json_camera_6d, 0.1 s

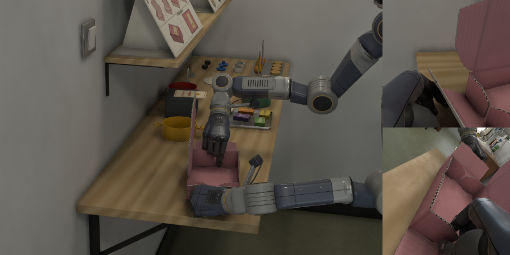R 83 102 1895, -9 97 23, -9 22 -97, 0, tips 14 46 122, 16 56 126, 6 45 63, -9 31 74, -19 33 68. L 37 197 1635, -7 39 92, 96 27 -5, 19, tips 15 -23 125, 15 -71 126, 6 -43 75, -10 -40 66, -22 -39 60. Base. Camera 799, 2 -93 -36
{"right": {"position": [0.083, 0.102, 1.895], "rotation": [0.991, 0.110, -0.072, -0.095, 0.217, -0.972], "gripper": 0.000, "thumb": [0.014, 0.046, 0.122], "index": [0.016, 0.056, 0.126], "middle": [0.006, 0.045, 0.063], "ring": [-0.009, 0.031, 0.074], "little": [-0.019, 0.033, 0.068]}, "left": {"position": [0.037, 0.197, 1.635], "rotation": [0.270, -0.877, 0.397, 0.960, 0.275, -0.045], "gripper": 0.019, "thumb": [0.015, -0.023, 0.125], "index": [0.015, -0.071, 0.126], "middle": [0.006, -0.043, 0.075], "ring": [-0.010, -0.040, 0.066], "little": [-0.022, -0.039, 0.060]}, "base": [0.000, 0.000, 0.000]}

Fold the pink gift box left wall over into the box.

{"right": {"position": [0.084, 0.113, 1.899], "rotation": [0.993, 0.091, -0.077, -0.096, 0.225, -0.970], "gripper": 0.000, "thumb": [0.021, 0.080, 0.100], "index": [0.024, 0.018, 0.102], "middle": [0.006, 0.045, 0.063], "ring": [-0.010, 0.032, 0.079], "little": [-0.018, 0.033, 0.068]}, "left": {"position": [0.039, 0.178, 1.642], "rotation": [0.402, -0.807, 0.433, 0.895, 0.445, -0.001], "gripper": 0.020, "thumb": [0.015, -0.023, 0.125], "index": [0.015, -0.071, 0.126], "middle": [0.006, -0.043, 0.075], "ring": [-0.010, -0.040, 0.065], "little": [-0.021, -0.039, 0.060]}, "base": [0.000, 0.000, 0.000]}
